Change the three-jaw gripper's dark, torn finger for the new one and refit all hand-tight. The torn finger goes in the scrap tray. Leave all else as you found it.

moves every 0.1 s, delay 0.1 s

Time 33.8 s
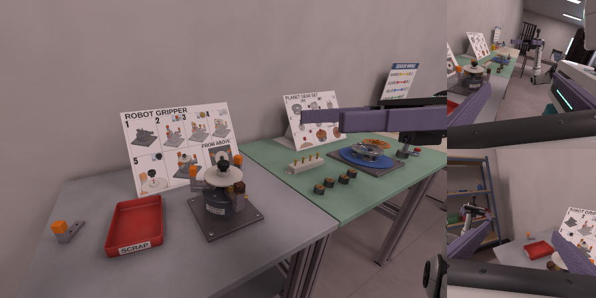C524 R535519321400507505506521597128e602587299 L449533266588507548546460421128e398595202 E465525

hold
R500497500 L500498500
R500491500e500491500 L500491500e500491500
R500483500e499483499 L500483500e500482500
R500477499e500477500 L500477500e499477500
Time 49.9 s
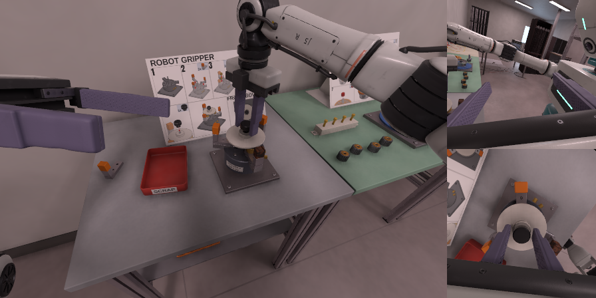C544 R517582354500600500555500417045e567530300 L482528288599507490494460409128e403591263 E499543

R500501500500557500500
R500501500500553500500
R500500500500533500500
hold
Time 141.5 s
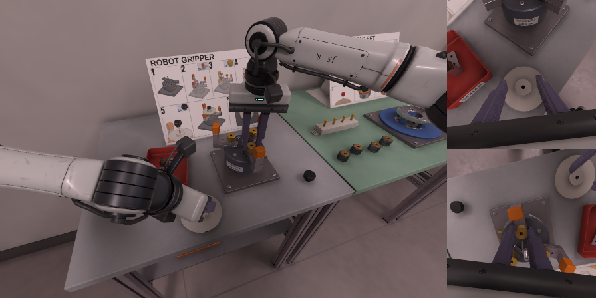C544 R521591344500600500401500515024e580528298 L487608313522586545590500456060e398540284 E499543

R500500500500559500500
R500500500500559500500
R500500500500559500500
R500500500500559500500e499494499
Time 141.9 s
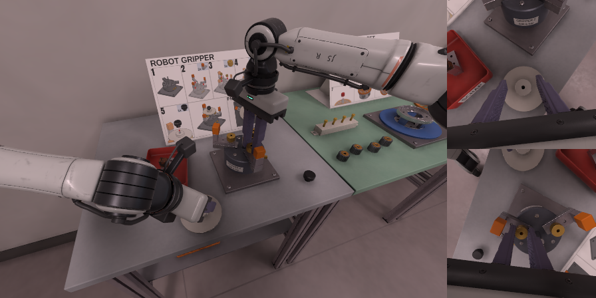C543 R521592343500600500450500587024e580529297 L487609312522586545590500455060e397542284 E499543

R500500500500560500500
R500500501500560501500
R500500501500559501500
R500500501500559500500
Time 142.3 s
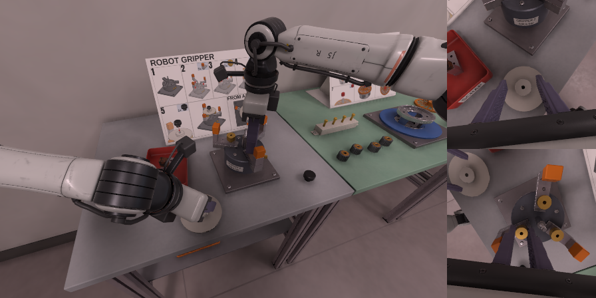C544 R521591344500600500525500597024e580525298 L487608313522586545590500456060e398540284 E499543

R500500501500559500500
R500500501500559500500
R500500501500559500500e499493499
R500500501500560500500
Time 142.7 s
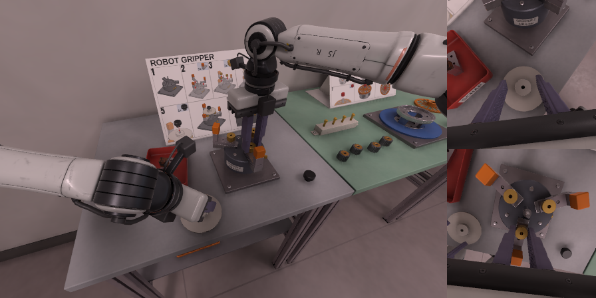C544 R521591344500600500595500531024e579524298 L487608313522586545590500456060e398540284 E499543

R500500501500560500500
R500500501500559500500
R500500501501559500500
R501500501501559500500
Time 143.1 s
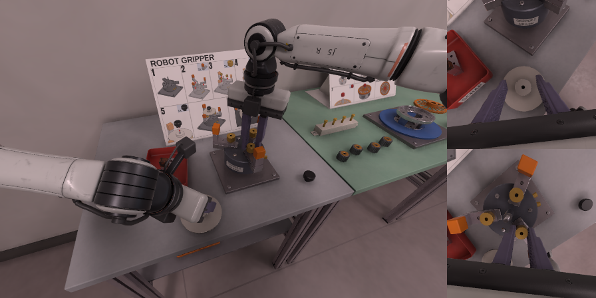C543 R520593343500600500583500445024e579523296 L487609312522586545590500455060e397542284 E499543

R501500501500559500500
R501500501500560500500e498492498
R501500501500556500500
R501500501500534500500
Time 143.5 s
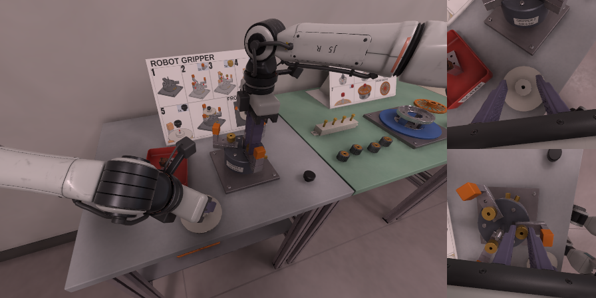C543 R520591346500600500510500400024e578519298 L487608314522586545590500456060e397541286 E499543

R501500501500512500500
hold
hold
R501500501500500500510
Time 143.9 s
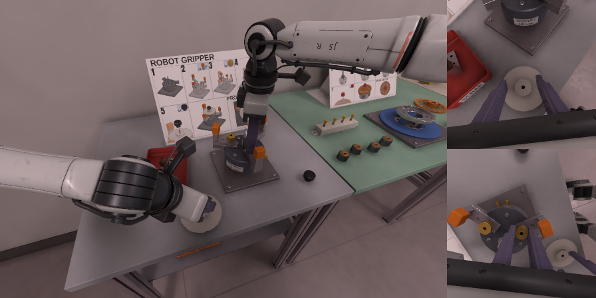C543 R520593344500600500478500402024e578519295 L487609312522586545590500455060e397542284 E499543

R501500501500500500509
hold
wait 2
R500500499500499500500
R500500499500495500500
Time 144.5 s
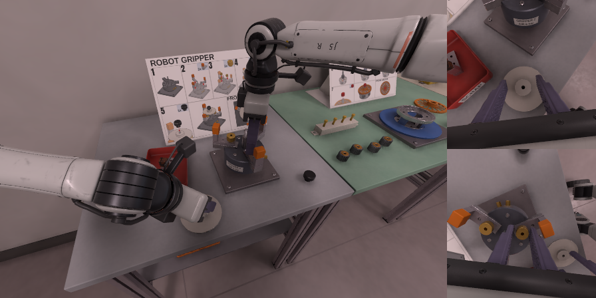C544 R521591345500600500478500402033e578518296 L487608313522586545590500456060e398540284 E499543

R500500500500475500500
R500501500500453500500
R500501500500443500500
R500500500500441500500
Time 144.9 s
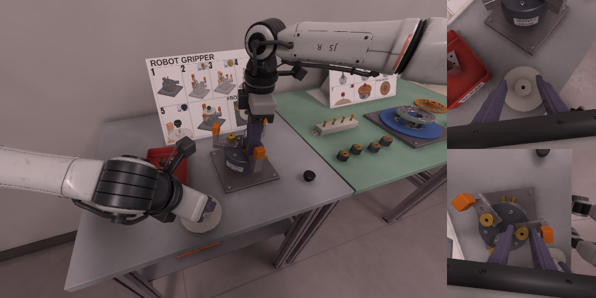C543 R521593344500600500515500401033e578521295 L487609312522586545590500455060e397542284 E499543

R500499500500441500500
R500500500500441500500
R500501500501441500500
R500500500500441500500
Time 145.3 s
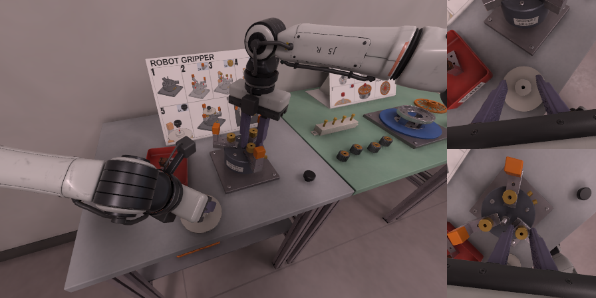C543 R520593344500600500586500449033e579524296 L487609312522586545590500455060e397542284 E499543

R500500500500440500500e501502500
R499500500500440500500
R500500500500441500500
R500500500500441500500
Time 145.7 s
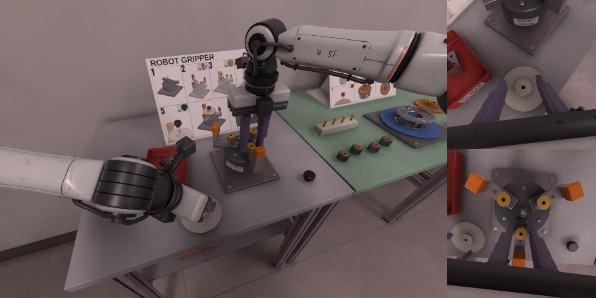C543 R521593344500600500593500536033e579525296 L487609312522586545590500455060e397542284 E499543

R500500500500441500500
R500500500500441500500
R500500500500441500500
R500500500500441500500
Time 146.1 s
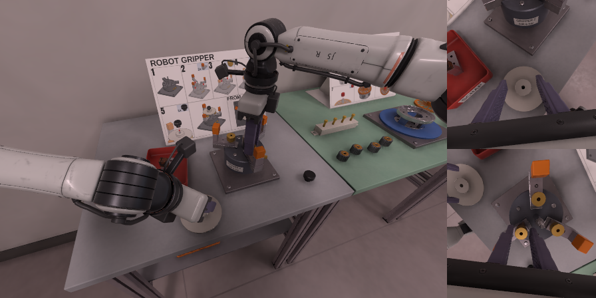C543 R520593344500600500531500595033e579527297 L487609312522586545590500455060e397542284 E499543

R500500500500441500500
R500500500500441500500
R500500500500441500500
R500500500500441500500e500500500
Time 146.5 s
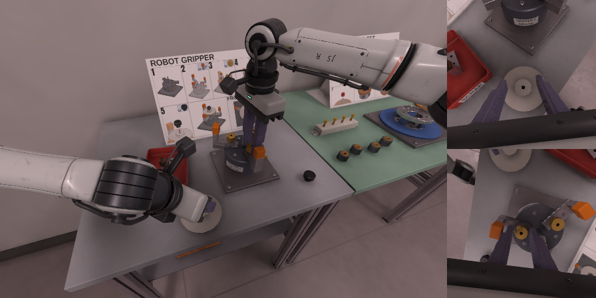C543 R521593344500600500446500584033e580529297 L487609312522586545590500455060e397542284 E499543

R500500500500441500500
R500500500500441500500
R500501500500441499500
R500500500500445499500
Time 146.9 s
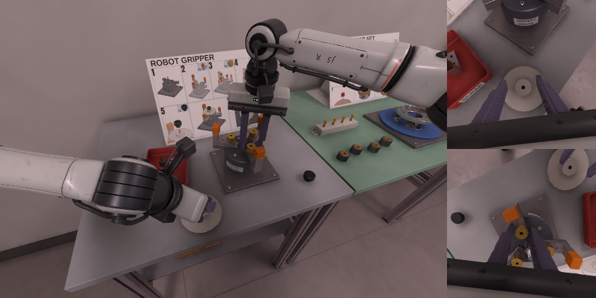C543 R521593344499600500401499511033e580530297 L487609312522586545590500455060e397542284 E499543

R500500500500465500500
R500500500500487500500
hold
hold
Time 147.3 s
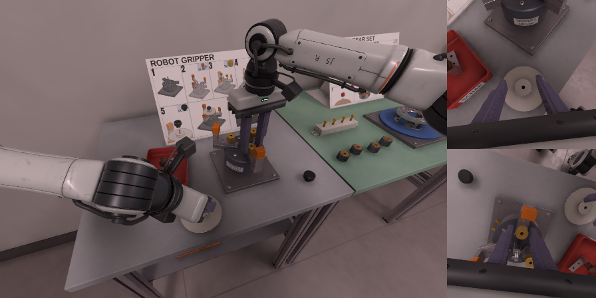C543 R521593344500600500409500458033e580531297 L487609312522586545590500455060e397542284 E499543

R500500500500501500467
hold
hold
hold
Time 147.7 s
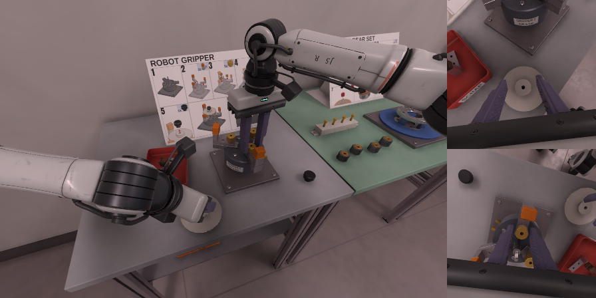C543 R521593344500600500409500459032e579531297 L487609312522586545590500455060e397542284 E499543

hold
hold
R500500500500504500500
R500500500500524500500
R500500500500547500500
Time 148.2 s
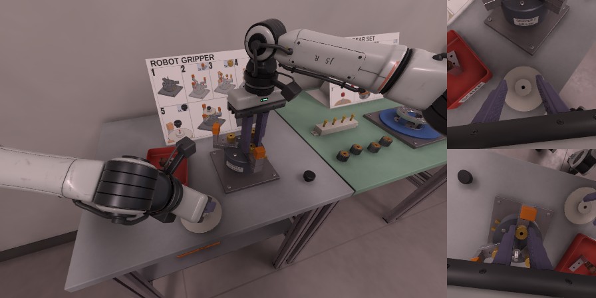C543 R520593344500600500408500461024e579531297 L487609312522586545590500455060e397542284 E499543

R500500500500557500500
R500500500500559500500e500495499
R500500500500559500500 Le499497500
R500500500500559500500
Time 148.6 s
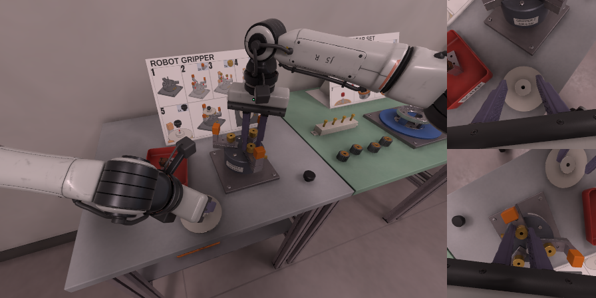C543 R520593344500600500407500537024e579530297 L487609312522586545590500455060e397542284 E499543

R500500500500559500500
R500500500500559500500
R500500500500560500500
R500500501500560500500
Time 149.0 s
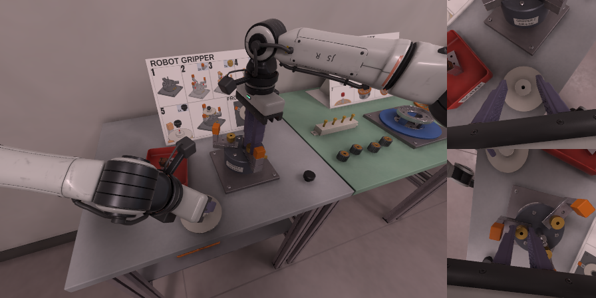C543 R521593343500600500460500592024e579528297 L487609312522586545590500455060e397541284 E499543

R500500501500559500500
R500500501500559500500
R500500501500559500500e499493499
R500500501500559500500
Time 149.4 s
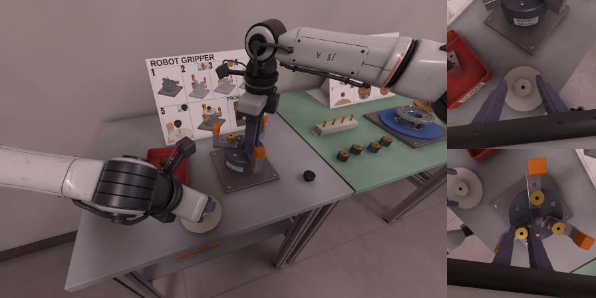C543 R521593343500600500546500589024e579527297 L487609312522586545590500455060e397541284 E499543

R500500501500560500500
R500500501500560500500
R500500501500559500500
R500500501500559500500
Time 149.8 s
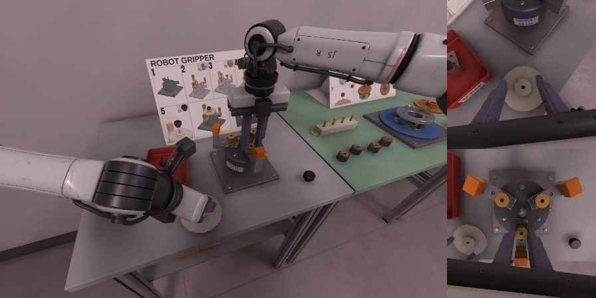C543 R520593343500600500600500508024e579525296 L487610312522586545590500455060e397541284 E499543

R500500501500559500500
R500500501500559500500
R501500501500560500500e499492498
R501500501500560500500
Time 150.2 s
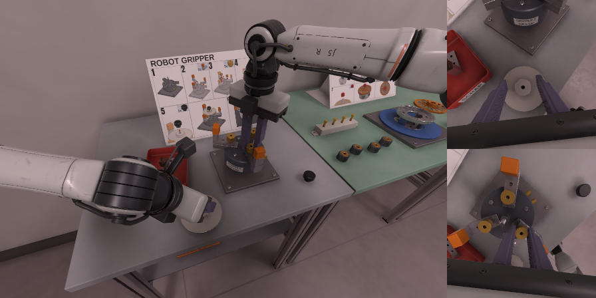C543 R520593343500600500569500428024e579523296 L487609312522586545590500455060e397541284 E499543

R501500501500559500500
R501500501500555500500
R501500501500535500500
hold
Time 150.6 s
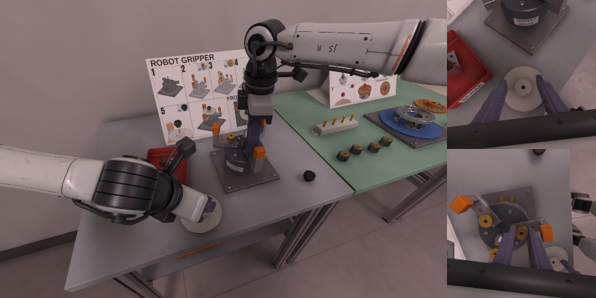C543 R520593343500600500489500401024e578520295 L487609312522586545590500455060e397541284 E499543

R501500501500502500500
hold
hold
R501500501500499500510
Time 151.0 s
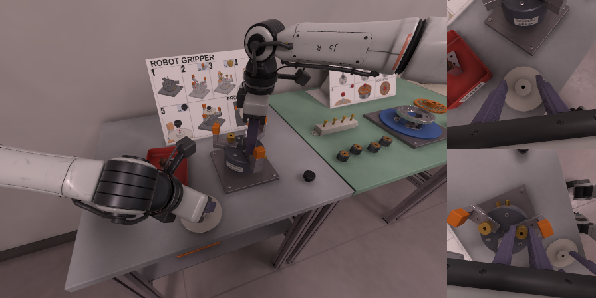C543 R520593344500600500478500402024e578520295 L487609312522586545590500455060e397541284 E499543

R501500501500499500509
hold
hold
R500500499500496500500
R500500499500477500500
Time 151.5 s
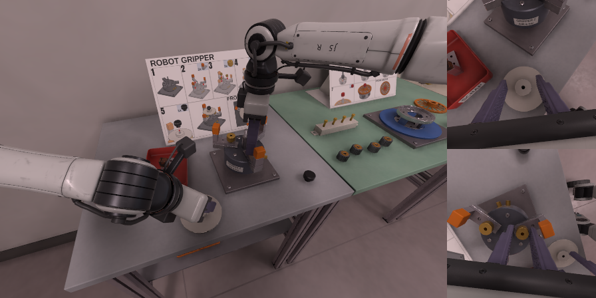C543 R521593344500600500478500402033e578520295 L487609312522586545590500455060e397541284 E499543

R500500500500456500500
R500501500500447500500
R500501500500446500500
R500500500500445500500
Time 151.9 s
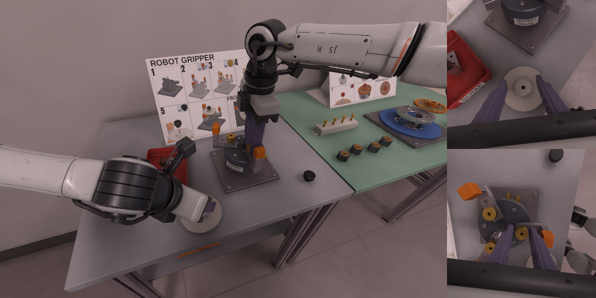C543 R521593344500600500532500405033e579522296 L487609312522586545590500455060e397541284 E499543

R500500500500445500500
R500500500500446500500
R500500500500446500500
R500500500500445500500e500501500
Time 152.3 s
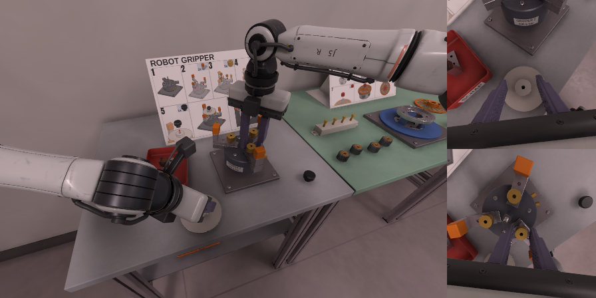C543 R521593344500600500591500459033e579524296 L487609312522586545590500455060e397541284 E499543

R500500500501445500500
R499499500501445500500
R500500500500445500500
R500500500500445500500
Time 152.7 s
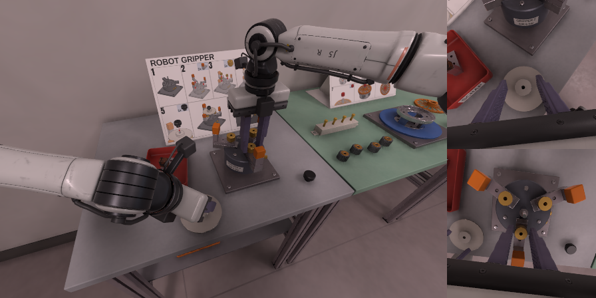C544 R521591344500600501592500540033e580524297 L487608313522586545590500456060e398540284 E499543

R500500500500446500500
R500500500500446500500
R500501500500445500500
R500500500500445500500
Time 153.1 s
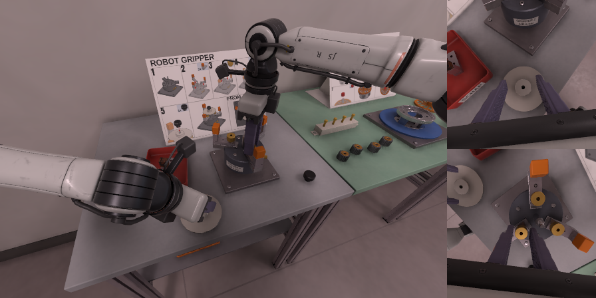C544 R521591344500600500533500594033e580526298 L487608313522586545590500456060e398540284 E499543

R500500500500446500500
R500500500500446499500
R500500500500445499500
R500500500500445500500
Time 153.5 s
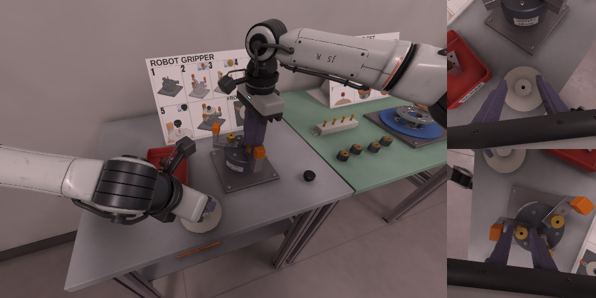C544 R521591344500600500453500588033e580528298 L487608313522586545590500456060e398540284 E499543

R500500500500445500500e500499500
R500500500500445500500
R499500500500446500500
R500500500500446500500
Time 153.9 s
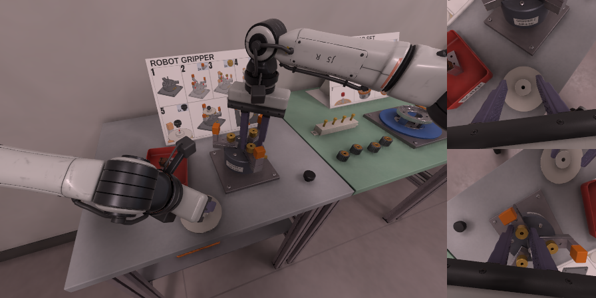C543 R520593344500600500403500525033e580530297 L487609312522586545590500455060e397541284 E499543

R500500500500449500500
R500500500500468499500
R500500500500489499500
hold
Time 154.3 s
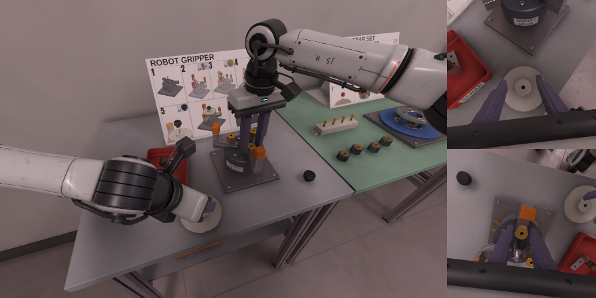C543 R520593344500600500409500459033e579531297 L487609312522586545590500455060e397541284 E499543

R500500500500500500500
hold
R500500500500500500467
hold
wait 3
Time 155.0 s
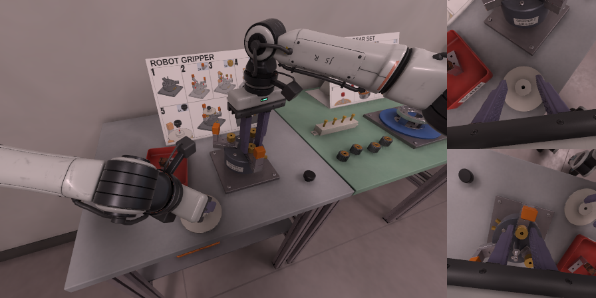C543 R520593344500600500409500458029e579531297 L487609312522586545590500455060e397541284 E499543

hold
R501500500500504500500
R500500500500525500500
R500500500500547500500
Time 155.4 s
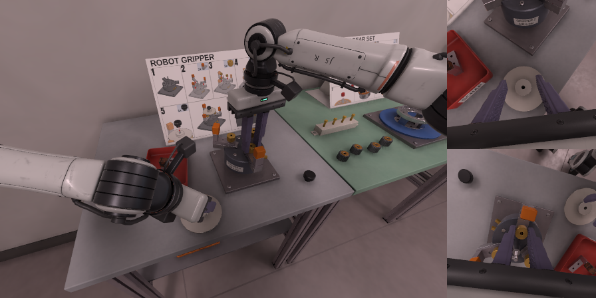C543 R520593344500600500409500460024e579531297 L487609312522586545590500455060e397541284 E499543

R500501500500557500500
R500501500500559500500
R500501500500559500500
R500501500500559500500e500493499
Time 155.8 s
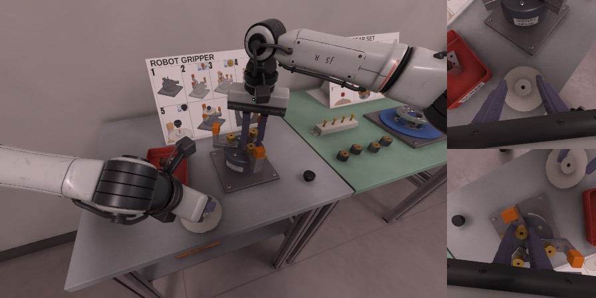C543 R520593344500600500407500536024e579530297 L487609312522586545590500455060e397541284 E499543

R500501500500559500500
R500501500500559500500
R500501500500560500500
R500501500500560500500
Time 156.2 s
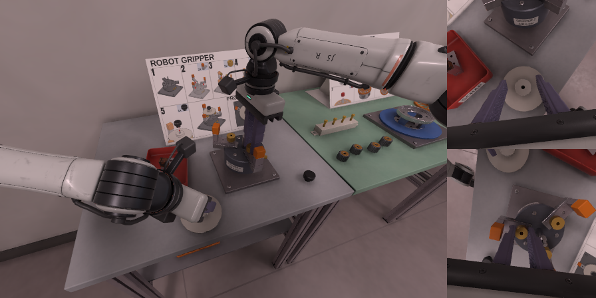C543 R521593344500600500469500595024e579528297 L487609312522586545590500455060e397541284 E499543

R500501501500559500500
R500501501500559500500
R500501501500559500500
R500501501500559500500
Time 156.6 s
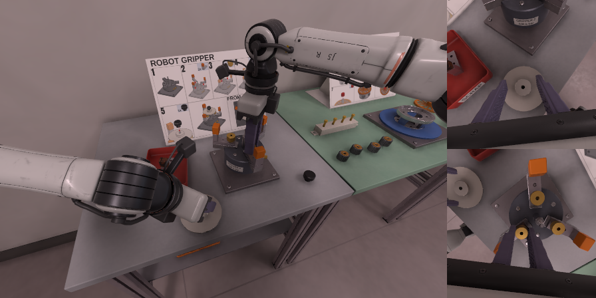C543 R521593343500600500555500583024e579527297 L487609312522586545590500455060e397541284 E499543

R500501501500559500500
R500501501500560500500
R500501501500560500500e500493498
R500501501500559500500
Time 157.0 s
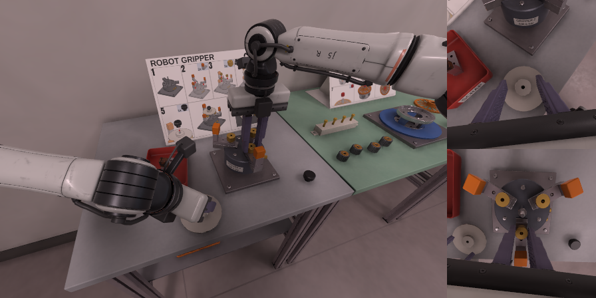C543 R520593343500600500600500509024e579526297 L487609312522586545590500455060e397541284 E499543

R500501501500559500500
R500501501500559500500
R501501501500559500500
R501501501500560500500
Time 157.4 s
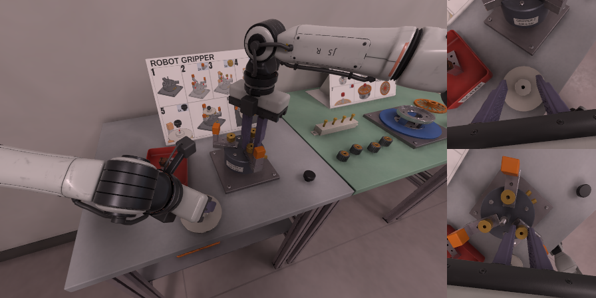C543 R520593343500600500570500428024e579523296 L487609312522586545590500455060e397541284 E499543

R501501501500560500500
R501501501500555500500
R501501501500534500500
R501501501500512500500
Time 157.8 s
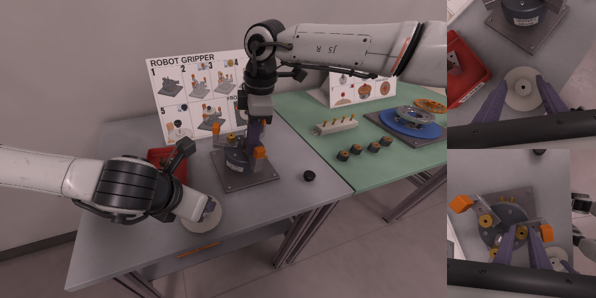C543 R520591346500600500491500400024e578519298 L487608314522586545590500456060e398540286 E499543

hold
R501501501500500500500
R501501501500500500510
R501501501500500500509
hold
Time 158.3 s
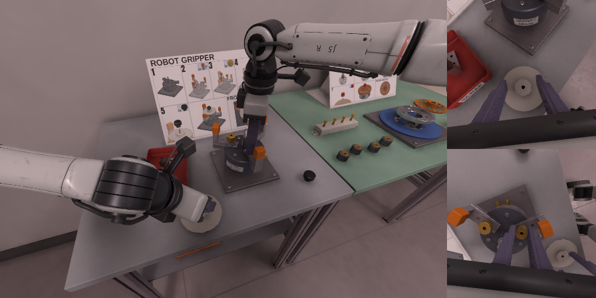C543 R520591346500600500480500402024e578519298 L487608314522586545590500456060e398540286 E499543

hold
R500500500500495500500
R499499499500475500500e501499499
R499499499500454500500
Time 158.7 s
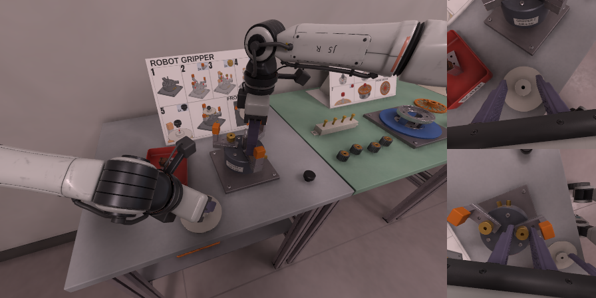C544 R521592344500600500487500401033e578519297 L487608313522586545590500456060e398540284 E499543

R500500500500444500500
R501501500500442500500
R500500500500442500500
R500500500500442500500
